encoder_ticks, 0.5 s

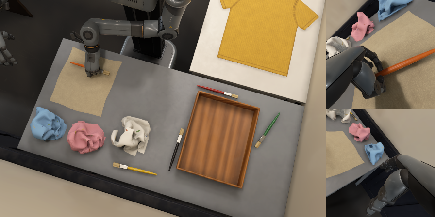R joints -19 39 28 132 64 -85 -17, 407 -409 201, 0 0 -100, 91 42 0, 96, tips 17 -13 122, 29 106 123, 6 107 125, -18 107 121. L joints 2 0 -74 93 -35 -91 85, 334 -115 11, 0 0 -100, -98 -21 0, 1, tips 17 -32 107, 25 -56 109, 6 -44 65, -13 -42 58. Torso joints 720. Base. Camera 647 347 1165, -19 -6 -98, -30 95 0
1835,2487,2364,3552,2773,1080,1852,96,17,-13,122,29,106,123,6,107,125,-18,107,121,2071,2045,1210,3107,1646,1012,3013,1,17,-32,107,25,-56,109,6,-44,65,-13,-42,58,720,0,0,2048

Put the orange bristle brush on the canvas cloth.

1835,2487,2364,3552,2773,1080,1852,96,17,-13,122,29,106,124,6,107,125,-18,107,121,2071,2046,1209,3092,1646,1026,3023,1,18,-34,106,25,-54,108,6,-44,65,-13,-43,58,720,0,0,2048
